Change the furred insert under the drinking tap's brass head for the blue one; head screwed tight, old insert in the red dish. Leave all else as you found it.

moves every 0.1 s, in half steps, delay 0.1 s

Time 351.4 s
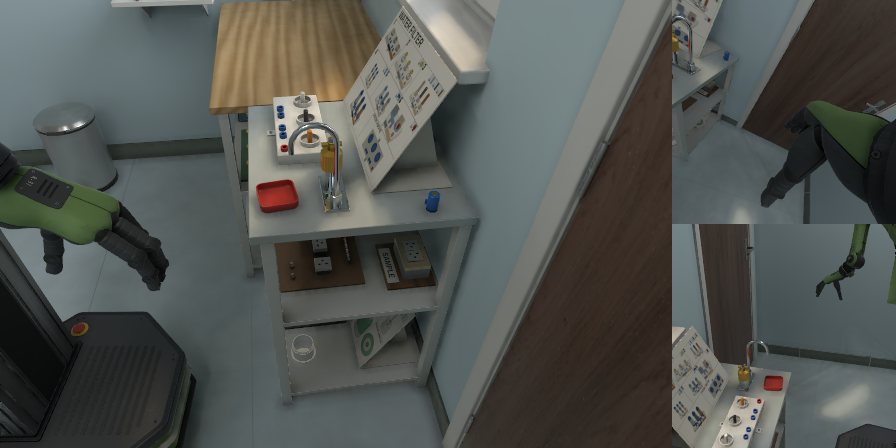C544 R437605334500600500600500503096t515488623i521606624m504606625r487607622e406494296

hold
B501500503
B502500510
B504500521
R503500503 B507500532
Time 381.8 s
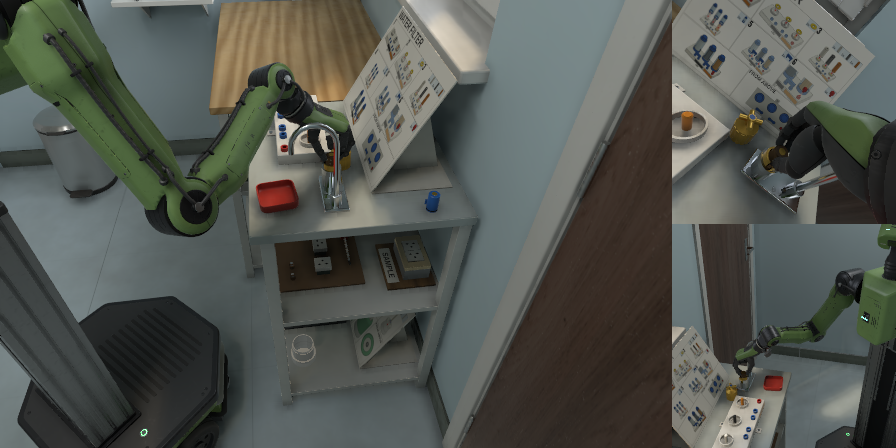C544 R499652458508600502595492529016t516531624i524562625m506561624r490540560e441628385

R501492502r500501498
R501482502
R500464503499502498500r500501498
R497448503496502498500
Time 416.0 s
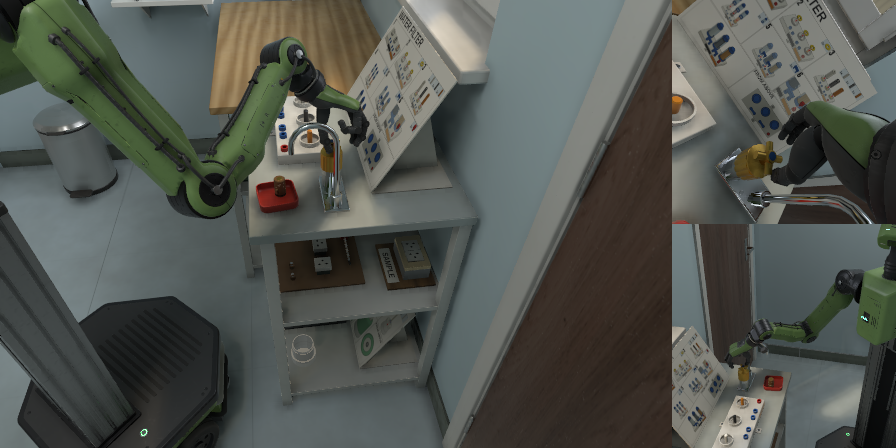C544 R505644456512597481589498546047t513515625i524576625m506577625r490540566e447625393

R495500491496490493500t504492500m500504500
R489500496494482492500t502497500
R487502503491476492500t499502500i500501500
R485504504491474492500t498504500i500501500
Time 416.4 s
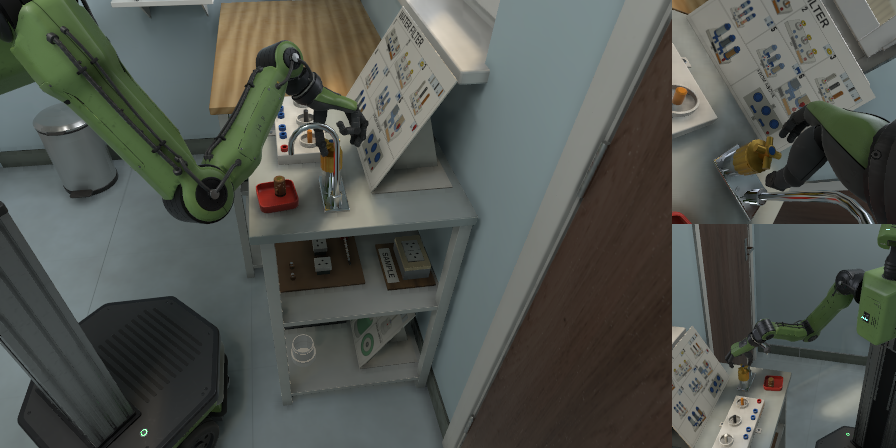C544 R504644455518596479585496553059t517507625i524581625m506582625r490540566e446626390

R485506507491474492500
R486510509489474493500
R488514507489476493500t500501500
R488514507491476495500
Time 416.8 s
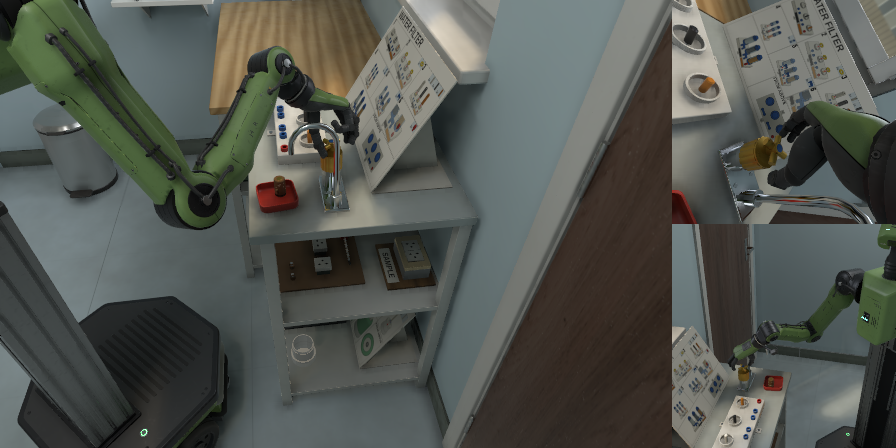C544 R501645456527593477573496568056t515510625i524582625m506582625r490540566e443627388

R486514509491478495500
R486514509491476495500
R491516508491480495500
R497518505
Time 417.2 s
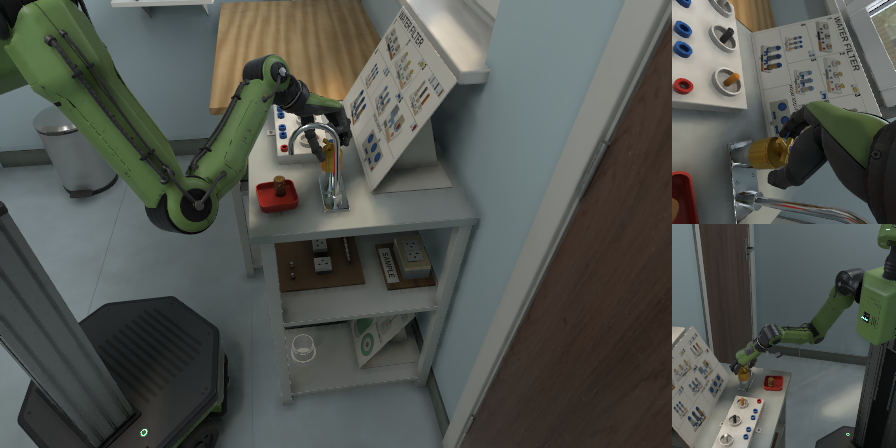C544 R499648458536590475560498580056t515511625i524582625m506582625r490540566e440629387

R498514504498496501500
R498508501
hold
hold
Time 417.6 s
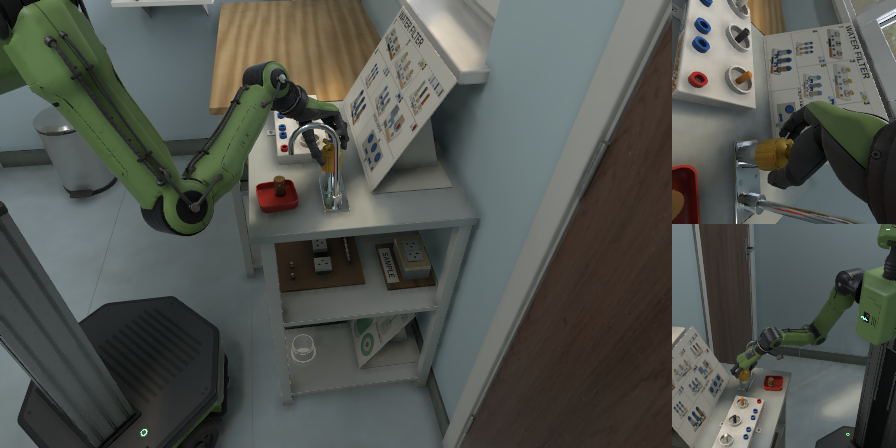C544 R499651459538589475555500583056t515511625i524582625m506582625r490540566e438630388

hold
Rt500505500i500495500m500495500
hold
Rt500505500i500495500m500495500
Rt500504500i500495500m500495500
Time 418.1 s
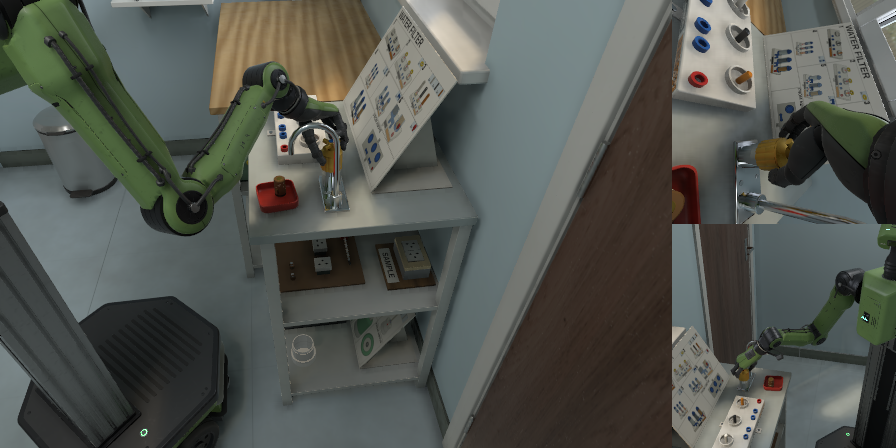C544 R499651458537589475555500583049t515514625i524578625m506578625r490540566e438630388

Rt500504500i500495500m500496500
Rt500500499i499500500m500500501
Rt501519497i499492499m500492498r500500499
Rt503537489i498483496m499483494r500500497
Rt505548480i498475492m499477490
Rr500500497
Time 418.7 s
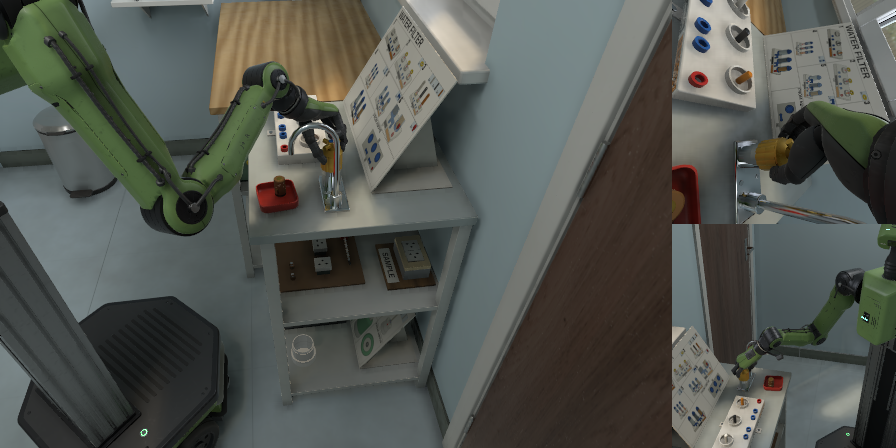C544 R499651458537589475555500583041t515518624i524574625m506574625r490540564e438630388

R501498502503506503500t505548479i497473492m500475490r500500497
R504498502506518508500
R506498501510526512500r500500497
R504498499510528512500
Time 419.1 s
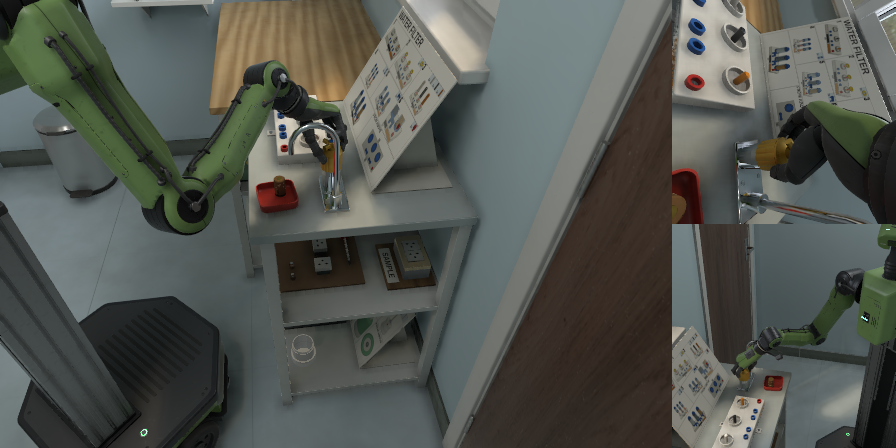C544 R499651458533591475560500580040t515519624i525573625m507574625r490540561e439630389

R504498499510528512500t507549478i496475492r500501497
R504498499512528511500
R504498499513528510500
R503498497512528508500r500501499
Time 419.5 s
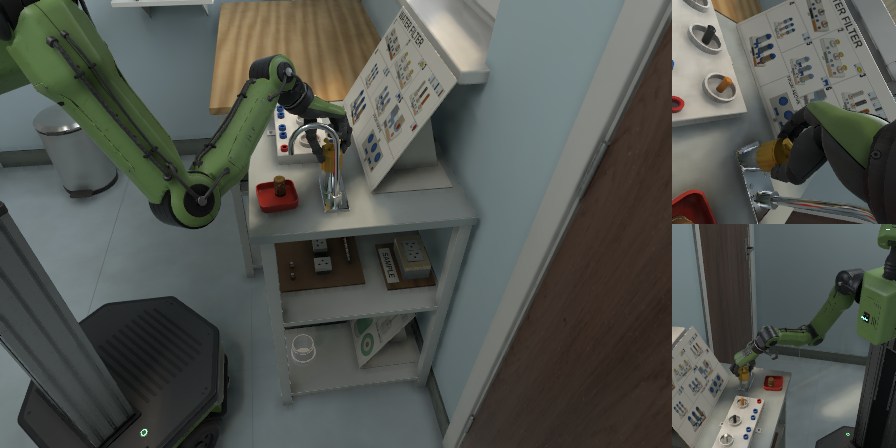C544 R499651459520595477575500566040t513518624i524573625m508574625r490541557e441629391

R505498496512528508500
R505498496512528508500
R505498496512528508500t510550478r500501499
R505498496514530507500
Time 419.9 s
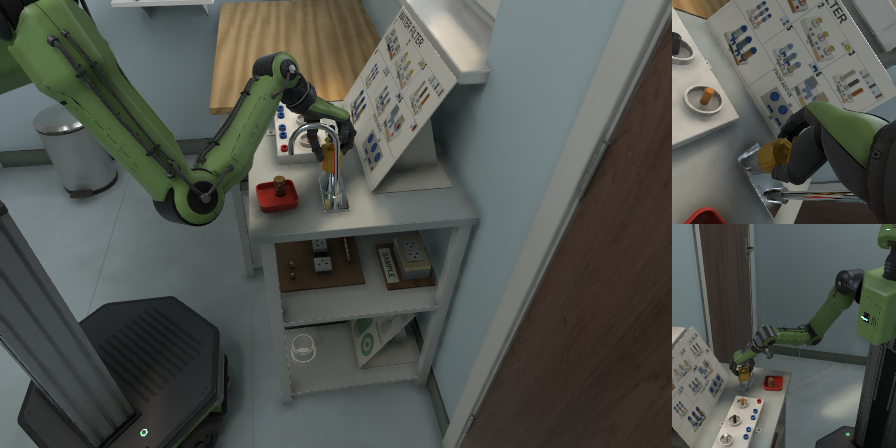C544 R499651459510598483587500550040t512518624i524572625m508574624r490542556e442628392

R503498495515530506500
R503498495515530506500
R503498495515530506500t512550478m497475491
R502498493517530504500
